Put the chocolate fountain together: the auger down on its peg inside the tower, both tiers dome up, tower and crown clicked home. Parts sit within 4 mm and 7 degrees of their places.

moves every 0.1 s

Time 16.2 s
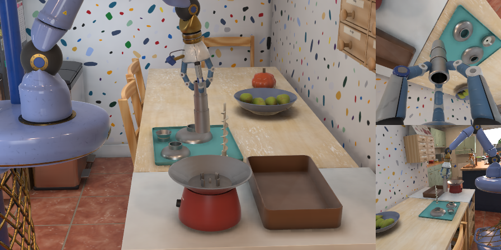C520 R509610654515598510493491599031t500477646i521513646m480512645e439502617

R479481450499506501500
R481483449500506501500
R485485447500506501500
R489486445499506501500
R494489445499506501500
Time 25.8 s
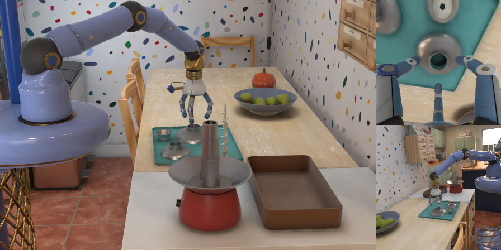C520 R506658722500600499523501597078t500452646i541523647m459523647e456558671

hold
R499507500t500505500i496498500m504497500
R499515499
R499518499t500505500i496498500m504498500
R500515500t500505500i496498500m505498500
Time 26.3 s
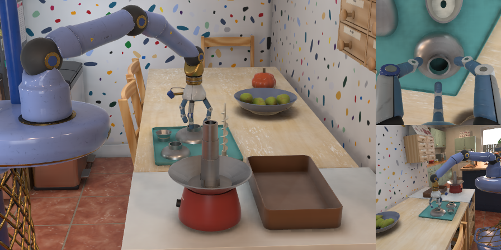C520 R506663722500600499523501597070t500457646i538522647m463521647e457561671

R500511500t500505500i495497500m505498500
R500508500t500505500m505497500
R500504500t500505500i495497500m505497500
R499503500t500505500i495497500m505497500
Rt500505500i495497500m505497500
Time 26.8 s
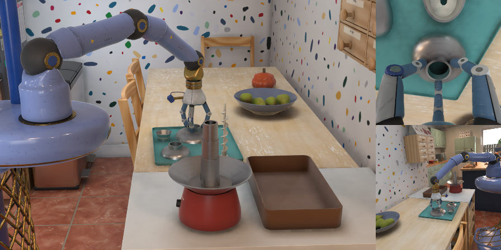C520 R506667722500600499523501597052t500466647i530517647m471517647e457564672

R500500499t500505500i495497500m505497500
Rt500502500i499500500m505497500
Rt500504499i494496498m505497498
R500500500t500511496i484491494m515491494
Rt500519493i475486489m523487489
Rt500520493i474485488m524486488
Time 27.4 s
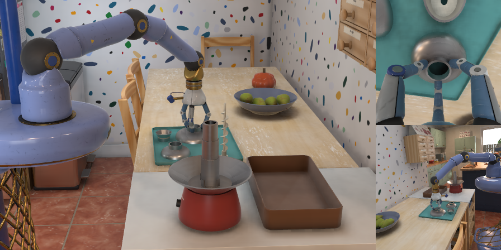C520 R506667722500600499523501597047t500469646i528516647m474515647e457564671

Rt500519493
Ri475486488
hold
R500499500
R500498500
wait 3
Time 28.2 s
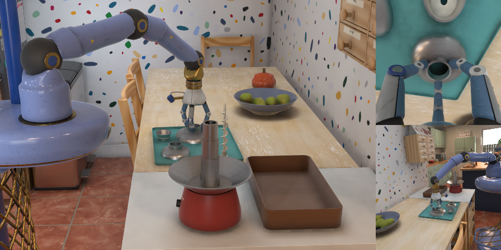C520 R506667722500600499523501597046t500469646i528516646m473515646e457564671

R500489500
R500477499
R500465493m525487488
R500459485
R500459473
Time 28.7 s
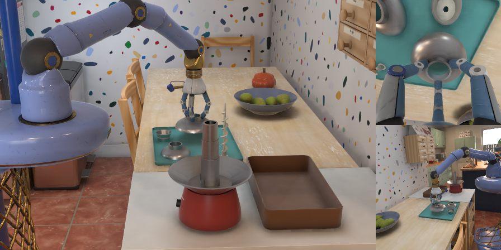C520 R506654719500600500523500597046t500469646i528516646m474515646e456552668

R499463463
R499465458
R500465457
R500465457
R499466457
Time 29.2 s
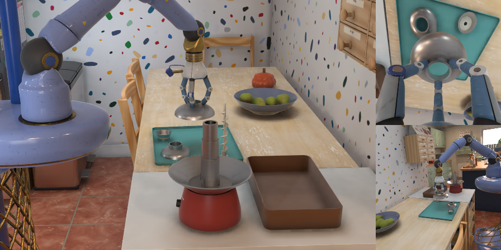C520 R506635698501600500523499597046t500469646i528516646m474515646e453528654

R499466457
R500466457
R500466457
R500466456
R500467456
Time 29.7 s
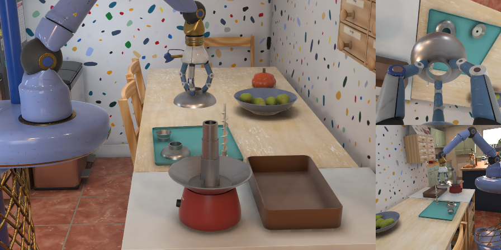C520 R506617674501600500523500597046t500469646i528516646m474515646e446512638

R500469455e483481478
R500471454
R499472453
R500475450
R500477449
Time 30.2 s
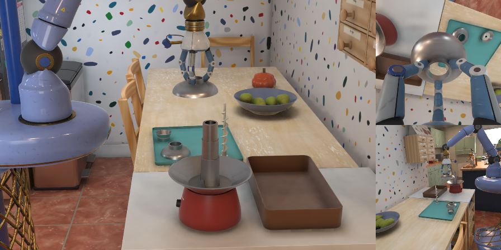C520 R506602649500600500523500597046t500469646i528516646m474515646e437503625

R500480449499500501500
R499482449
R500485448m525488488
R500487447
R499490447
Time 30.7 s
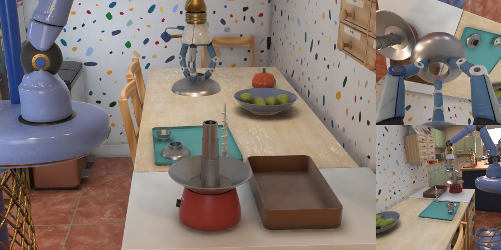C520 R506593621500600500523500597046t500469646i528516646m474515646e431499616

R499492446
R499494446
R500495447
R499495447
R499496446
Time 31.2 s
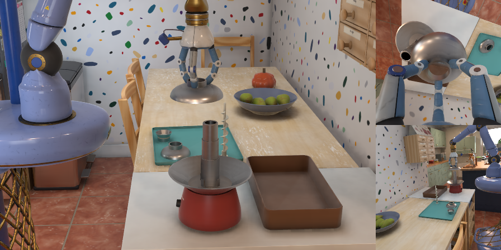C520 R506589592500600500523500597046t500469646i528516646m474515646e431499608

R499497447
R500499450
R499507461
R499515475
R500516488
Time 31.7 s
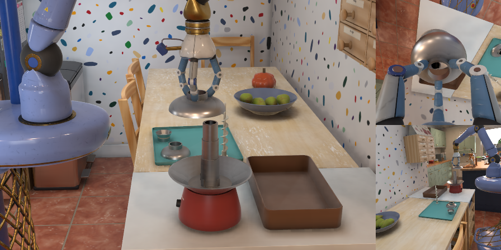C520 R506592569499600500523500597046t500469646i528516646m474515646e437502601

R500512495
R500508499
R500504500
hold
hold
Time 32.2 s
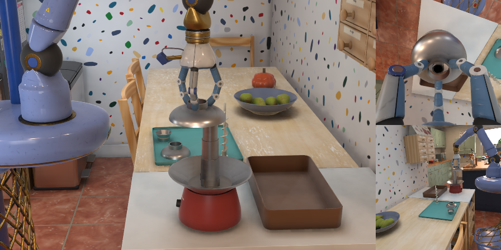C520 R506596568500600500523500597046t500469646i528516646m474515646e438502601

hold
hold
R500500500
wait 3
R509500502
R518502505
R520508505
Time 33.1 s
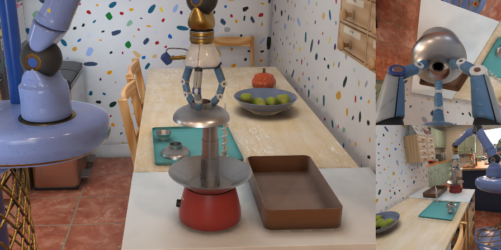C520 R508597569500600500523500597046t500469646i528516646m474515646e441504601

R516513504e516509502
R508517502
R503520501
R500523500
R499525500
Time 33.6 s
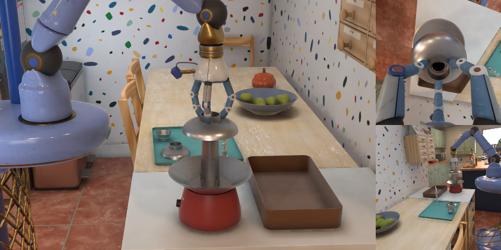C520 R514607570499600500523500597046t500469646i528516646m474515646e448508600

R499525500
R500524500
R500519500
R500512500
R499506500
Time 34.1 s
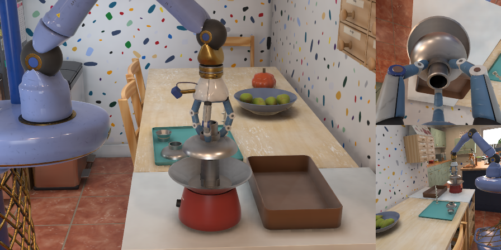C520 R514618570499600500523500597046t500469646i528516646m474515646e452512599

R499503499
hold
R500500500
hold
hold
R500508500
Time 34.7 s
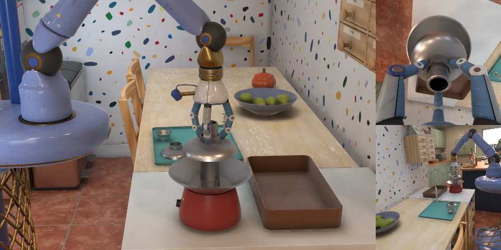C520 R514620570500600500523500597046t500469646i528516646m474515646e453512599

R499517500
R500521500
R500520500
R500515500
R499509500
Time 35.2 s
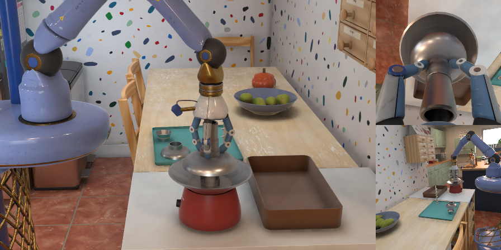C520 R514630570499600500523501597046t500469646i528516646m474515646e457516598

R499505500
R500503500
hold
Ri475487489
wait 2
Rt500510497i487493495m513493495
R500499500t500499500i499500500m501500500
R500492500i501500500m499500500
